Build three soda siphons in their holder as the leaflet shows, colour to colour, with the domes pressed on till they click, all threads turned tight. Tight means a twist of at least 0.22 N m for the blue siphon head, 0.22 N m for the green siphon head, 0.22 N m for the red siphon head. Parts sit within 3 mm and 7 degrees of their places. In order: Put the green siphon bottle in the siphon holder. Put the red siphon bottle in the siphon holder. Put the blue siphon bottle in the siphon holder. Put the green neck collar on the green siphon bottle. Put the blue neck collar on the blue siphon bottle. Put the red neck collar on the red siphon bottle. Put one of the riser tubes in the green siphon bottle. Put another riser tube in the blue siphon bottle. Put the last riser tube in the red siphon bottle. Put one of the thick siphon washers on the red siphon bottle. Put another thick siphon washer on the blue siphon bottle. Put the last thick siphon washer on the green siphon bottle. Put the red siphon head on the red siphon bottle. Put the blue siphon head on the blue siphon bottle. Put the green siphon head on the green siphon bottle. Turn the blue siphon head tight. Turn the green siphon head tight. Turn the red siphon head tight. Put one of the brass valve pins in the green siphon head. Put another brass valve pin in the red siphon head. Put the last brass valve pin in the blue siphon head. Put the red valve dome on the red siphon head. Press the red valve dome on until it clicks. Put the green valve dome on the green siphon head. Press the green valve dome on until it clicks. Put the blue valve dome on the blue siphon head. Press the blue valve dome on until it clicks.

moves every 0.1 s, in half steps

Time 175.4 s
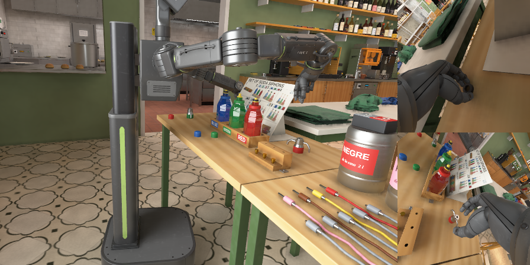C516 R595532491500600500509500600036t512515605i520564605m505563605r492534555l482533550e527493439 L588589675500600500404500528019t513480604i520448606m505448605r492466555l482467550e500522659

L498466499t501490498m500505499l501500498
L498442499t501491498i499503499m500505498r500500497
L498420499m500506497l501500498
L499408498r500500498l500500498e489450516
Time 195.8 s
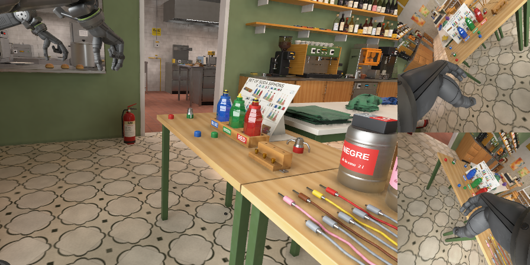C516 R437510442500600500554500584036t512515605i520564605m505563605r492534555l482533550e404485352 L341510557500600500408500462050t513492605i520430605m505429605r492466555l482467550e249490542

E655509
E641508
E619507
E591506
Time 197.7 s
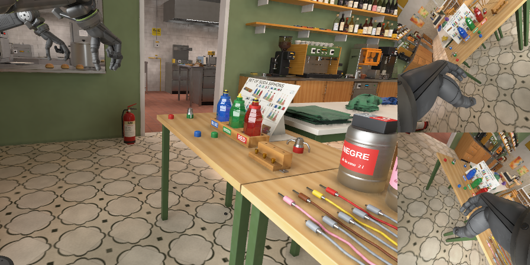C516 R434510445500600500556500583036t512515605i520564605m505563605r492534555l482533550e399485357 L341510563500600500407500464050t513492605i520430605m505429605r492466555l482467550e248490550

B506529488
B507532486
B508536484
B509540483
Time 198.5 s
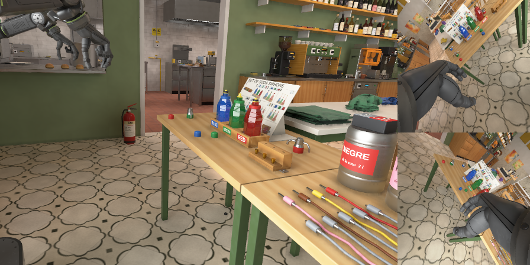C516 R421510462500600500565500576036t512515605i520564605m505563605r492534555l482533550e377485378 L340510589500600500404500474050t513492605i520430605m505429605r492466555l482467550e247490585

B513556476
B513558475
B514560474
B515563473
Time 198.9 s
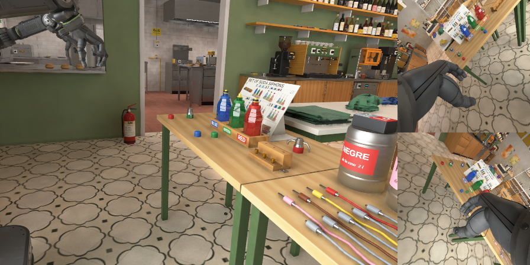C516 R414510474500600500569500572036t512515605i520564605m505563605r492534555l482533550e362485395 L341510605500600500402500480050t513492605i520430605m505429605r492466555l482467550e248490612

B515565472
B516567471
B516568470
B517570470
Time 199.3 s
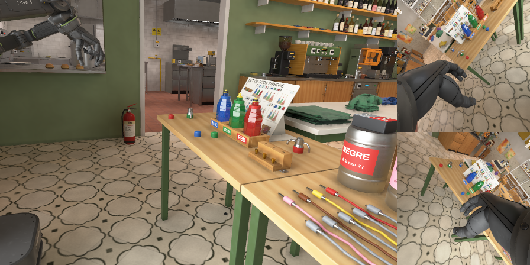C516 R404510492500600500576500565036t512515605i520564605m505563605r492534555l482533550e347485416 L345510630500600500401500490050t513492605i520430605m505429605r492466555l482467550e252490642

B517571470
B517572469
B517572468
B517573468
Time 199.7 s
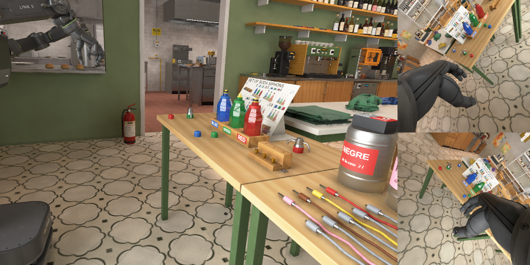C516 R397510510500600500582500557036t512515605i520564605m505563605r492534555l482533550e333485440 L351510653500600500400500499050t513492605i520430605m505429605r492466555l482467550e260490674

B518573468
B518573468
B517573469
B517573469
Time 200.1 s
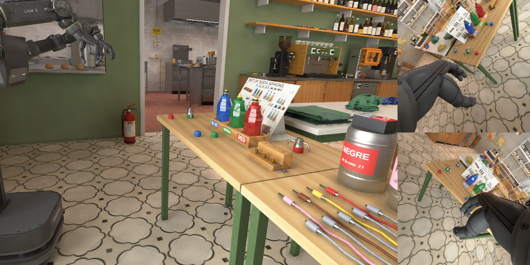C516 R391510530500600500587500549036t512515605i520564605m505563605r492534555l482533550e321485466 L360510676500600500400500509050t513492605i520430605m505429605r492466555l482467550e271490706

B517572469
B517571469
B517570470
B516569470
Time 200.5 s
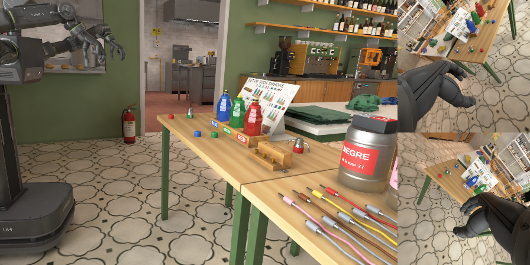C516 R387509549500600500591500541036t512515605i520564605m505563605r492534555l482533550e311485492 L370510698500600500402500518050t513492605i520430605m505429605r492466555l482467550e284490735

B516567471
B515565472
B515563473
B514561474
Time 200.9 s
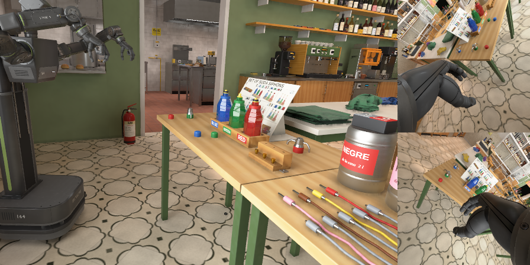C516 R386509567500600500595500533036t512515605i520564605m505563605r492534555l482533550e305485517 L381510717500600500404500527050t513492605i520430605m505429605r492466555l482467550e299490762

B514558475
B513555476
B512553477
B511550478
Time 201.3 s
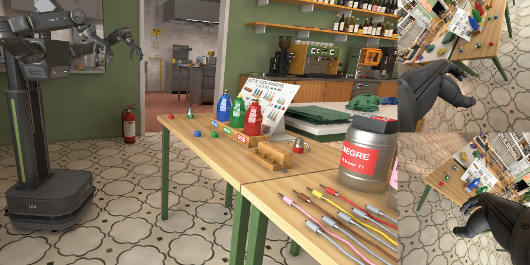C516 R386510582500600500597500525036t512515605i520564605m505563605r492534555l482533550e301485538 L392510732500600500406500534050t513492605i520430605m505429605r492466555l482467550e313490783

B511547480
B510544481
B509540483
B508536484
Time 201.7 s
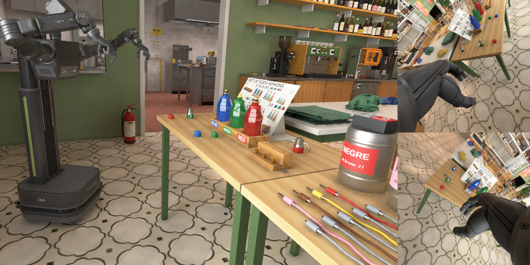C516 R386509595500600500598500520036t512515605i520564605m505563605r492534555l482533550e299485555 L401510744500600500408500539050t513492605i520430605m505429605r492466555l482467550e325490799

B507533486
B506529487
B506525489
B505521491
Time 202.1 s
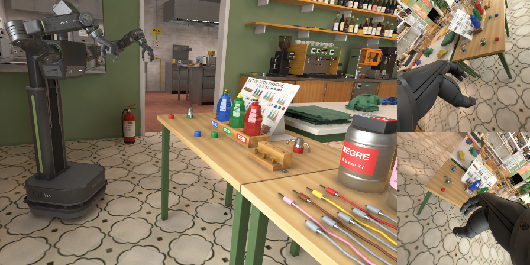C516 R386509602500600500599500516036t512515605i520564605m505563605r492534555l482533550e298485567 L407510751500600500410500543050t513492605i520430605m505429605r492466555l482467550e334490809

B504517493
B503513494
B502509496
hold
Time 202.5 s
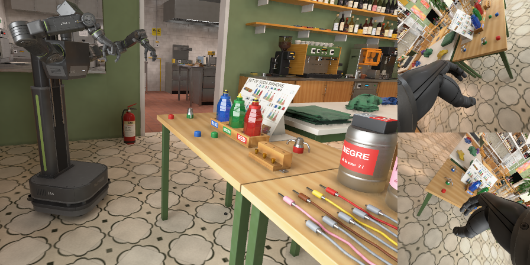C516 R387509606500600500599500514036t512515605i520564605m505563605r492534555l482533550e298485572 L411510755500600500410500545050t513492605i520430605m505429605r492466555l482467550e338490814

B500502499
B500504498
B501508496
B503512494
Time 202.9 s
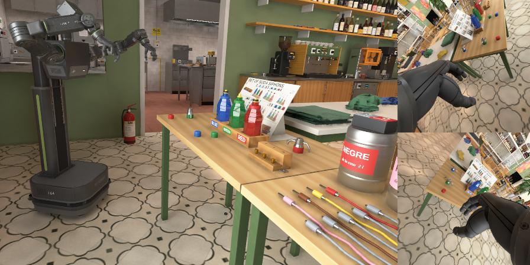C516 R387510606500600500599500513036t512515605i520564605m505563605r492534555l482533550e298485574 L411509755500600500411500545050t513492605i520430605m505429605r492466555l482467550e340490815

B504516492
B504520490
B505525488
B506529485
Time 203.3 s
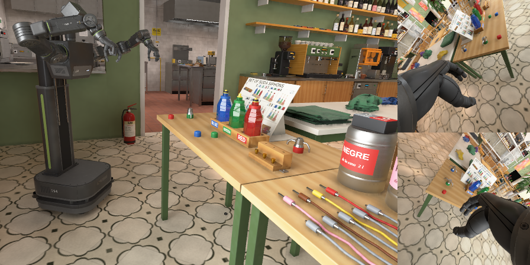C516 R387510612500600500599500510036t512515605i520564605m505563605r492534555l482533550e297485581 L416510759500600500412500548050t513492605i520430605m505429605r492466555l482467550e346490821

B507532483
B508535482
B509539480
B509543478
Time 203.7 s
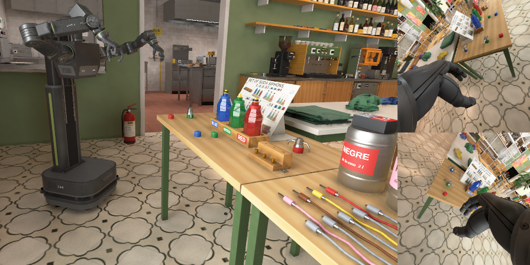C516 R388510620500600500600500505036t512515605i520564605m505563605r492534555l482533550e296485595 L425510766500600500415500553050t513492605i520430605m505429605r492466555l482467550e359490832

B510546477
B511549475
B512552473
B513555472
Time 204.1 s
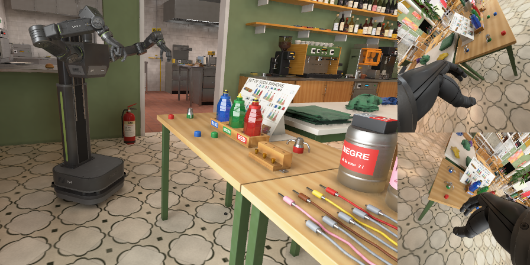C516 R390510632500600500600500497036t512515605i520564605m505563605r492534555l482533550e297485614 L438510774500600500419500559050t513492605i520430605m505429605r492466555l482467550e377490845

B513557471
B514560469
B514562468
B515565467
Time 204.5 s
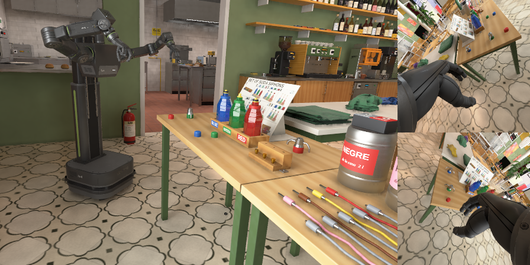C516 R394510646500600500599500488036t512515605i520564605m505563605r492534555l482533550e299485637 L455510783500600500425500566050t513492605i520430605m505429605r492466555l482467550e401490860

B515566466
B516568465
B516569464
B517571464
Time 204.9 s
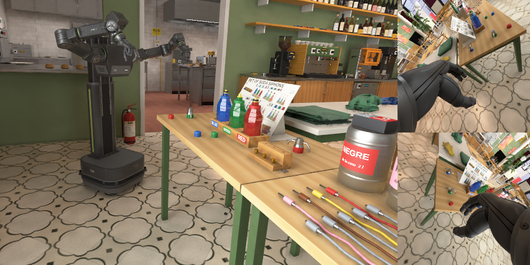C516 R399510662500600500597500478036t512515605i520564605m505563605r492534555l482533550e304485662 L475510792500600500433500574050t513492605i520430605m505429605r492466555l482467550e429490873

B517572463
B517572463
B517573463
B517573463
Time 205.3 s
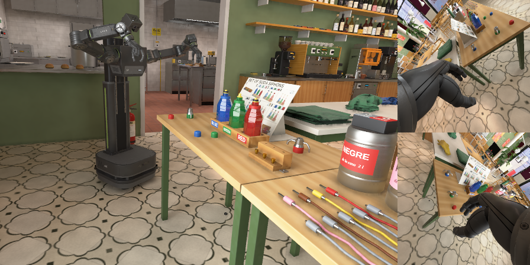C516 R408510678500600500594500467036t512515605i520564605m505563605r492534555l482533550e313485689 L497510798500600500441500581050t513492605i520430605m505429605r492466555l482467550e461490885

B517573462
B518573462
B518573462
B517572463
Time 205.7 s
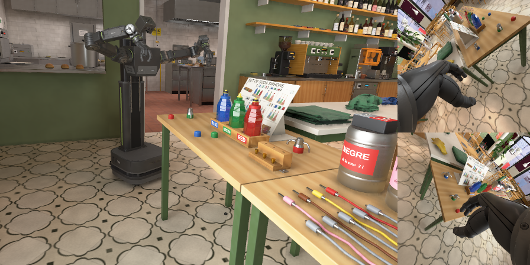C516 R417509693500600500590500456036t512515605i520564605m505563605r492534555l482533550e325485715 L520510802500600500451500587050t513492605i520430605m505429605r492466555l482467550e494490892

B516571464
B516571464
B516569464
B516567465
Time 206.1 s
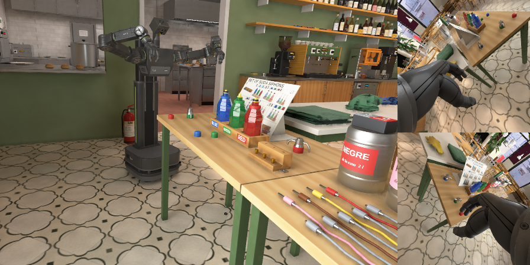C516 R428509706500600500584500446036t512515605i520564605m505563605r492534555l482533550e338485738 L543510804500600500461500592050t513492605i520430605m505429605r492466555l482467550e526490896

B515566467
B515564468
B515562468
B514559469
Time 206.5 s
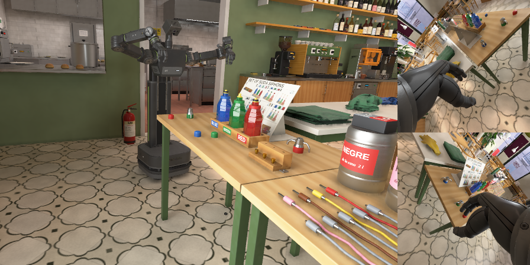C516 R440509717500600500579500438036t512515605i520564605m505563605r492534555l482533550e354485758 L563510803500600500470500596050t513492605i520430605m505429605r492466555l482467550e556490896

B513557471
B512554473
B511551474
B511548475
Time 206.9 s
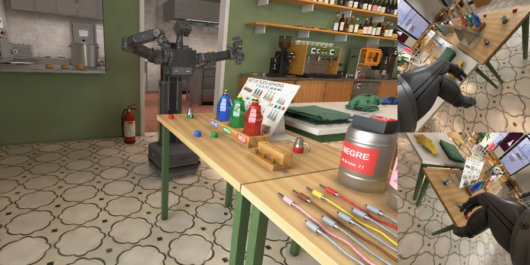C516 R450509726500600500573500432036t512515605i520564605m505563605r492534555l482533550e368485774 L581510800500600500479500598050t513492605i520430605m505429605r492466555l482467550e581490894

B510545477
B509541479
B508538480
B508535482
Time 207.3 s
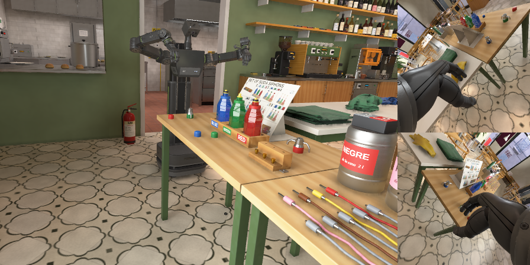C516 R459509732500600500568500427036t512515605i520564605m505563605r492534555l482533550e380485785 L594510797500600500485500599050t513492605i520430605m505429605r492466555l482467550e601490891

B507531484
B506526487
B504523488
B504519490
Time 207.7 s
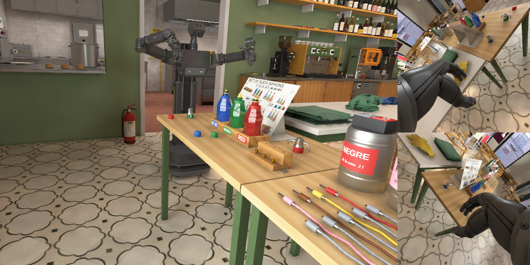C516 R465510735500600500565500424036t512515605i520564605m505563605r492534555l482533550e388485792 L602510795500600500489500599050t513492605i520430605m505429605r492466555l482467550e613490888

B503515492
B502511495
B501507497
hold
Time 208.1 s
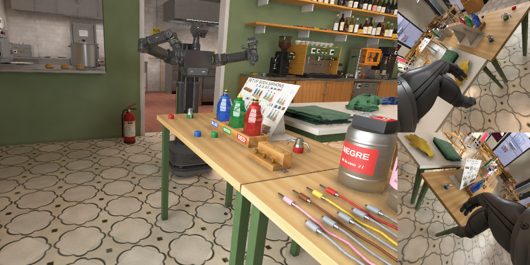C516 R467509737500600500564500423036t512515605i520564605m505563605r492534555l482533550e391485795 L606510794500600500491500600050t513492605i520430605m505429605r492466555l482467550e618490887

hold
hold
R508512507500498500500t500495499i500505500m500506500 L503514504
R522530514500496500500t500493499i500507500m500507500 L509536505
